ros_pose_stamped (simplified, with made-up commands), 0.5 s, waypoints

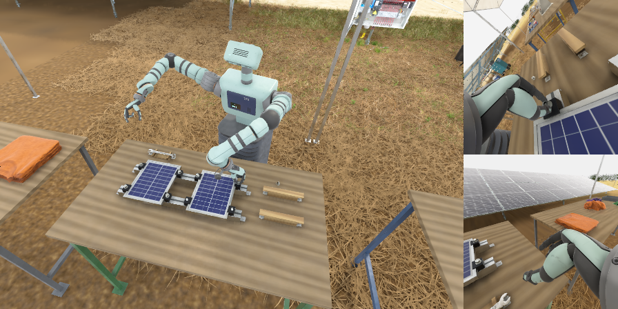R 517 -472 190, 49 50 -71, 71 -70 -1, 35, tips 13 7 105, 13 71 105, 5 36 62. L 546 203 78, -3 5 -100, 54 -84 -6, 2, tips 13 -29 104, 15 -49 106, 6 -38 53. Base. Camera 1213 485 966, -64 -31 -70, -46 89 3
right_pose: {position: {x: 0.5168, y: -0.4722, z: 0.1904}, orientation: {x: -0.854, y: -0.358, z: -0.348, w: 0.149}}
right_gripper: {position: 0.0346}
right_thumb: {thumb_x: 0.0131, thumb_y: 0.0066, thumb_z: 0.1046}
right_index: {index_x: 0.0132, index_y: 0.0712, index_z: 0.1055}
right_middle: {middle_x: 0.0054, middle_y: 0.0364, middle_z: 0.0619}
left_pose: {position: {x: 0.5462, y: 0.2032, z: 0.0781}, orientation: {x: -0.960, y: -0.280, z: 0.009, w: 0.028}}
left_gripper: {position: 0.0015}
left_thumb: {thumb_x: 0.0131, thumb_y: -0.0293, thumb_z: 0.1042}
left_index: {index_x: 0.0146, index_y: -0.0494, index_z: 0.1058}
left_middle: {middle_x: 0.0057, middle_y: -0.0375, middle_z: 0.0526}
base: {forward: 0.0000, left: 0.0000, turn_left: 0.000}

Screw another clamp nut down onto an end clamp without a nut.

right_pose: {position: {x: 0.5171, y: -0.4720, z: 0.1903}, orientation: {x: -0.854, y: -0.358, z: -0.347, w: 0.149}}
right_gripper: {position: 0.0348}
right_index: {index_x: 0.0132, index_y: 0.0716, index_z: 0.1055}
right_middle: {middle_x: 0.0054, middle_y: 0.0367, middle_z: 0.0620}
left_pose: {position: {x: 0.5474, y: 0.2049, z: 0.0786}, orientation: {x: -0.977, y: 0.211, z: -0.007, w: 0.029}}
left_gripper: {position: 0.0000}
left_thumb: {thumb_x: 0.0141, thumb_y: -0.0437, thumb_z: 0.0993}
left_index: {index_x: 0.0161, index_y: -0.0341, index_z: 0.0998}
left_middle: {middle_x: 0.0057, middle_y: -0.0370, middle_z: 0.0532}
